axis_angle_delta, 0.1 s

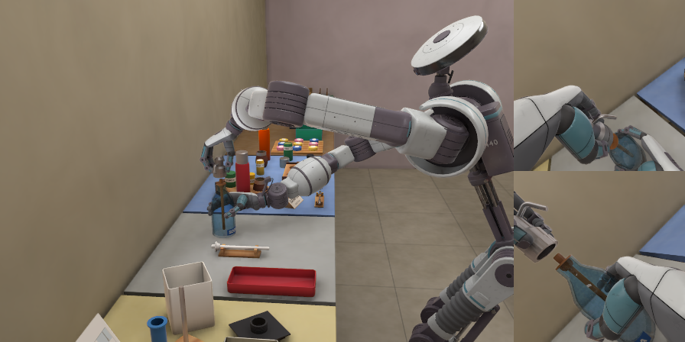R 865 242 100, 19 95 -23, 98 -20 1, 75, tips 24 11 153, 31 105 154, 7 107 155. L 864 226 281, 1 0 -100, -95 -30 -1, 35, tips 21 -27 153, 30 -82 154, 6 -84 155. Base. Camera -212 1682 848, 50 -81 -31, -85 -52 -3

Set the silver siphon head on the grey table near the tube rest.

right position: 0.0 0.0 -1.0; rotation: 0.09 1.00 -0.03 0.6; gripper: 6.0; thumb: 0.0 4.0 -0.6; index: -0.2 -2.6 -0.2; middle: -0.1 -1.3 -0.2
left position: -0.5 5.4 0.4; rotation: -0.03 0.16 0.99 3.7; gripper: 2.0; thumb: 0.4 -3.7 -1.2; index: -0.1 2.4 -0.8; middle: 0.0 1.3 -0.5
base: 0.0 0.0 0.0
